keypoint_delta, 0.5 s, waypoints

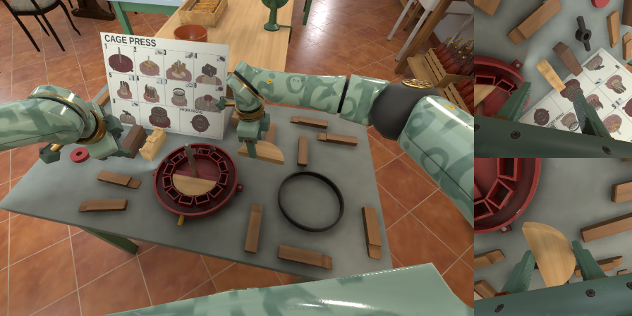R 54 493 393, 16 99 -4, 26 0 96, 57. L -298 418 353, -7 86 50, -44 -47 76, 65. Base. Camera 592, 0 82 58, 100 0 0

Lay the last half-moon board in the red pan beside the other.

R499500500504499509498499490 L499500500 B548524578
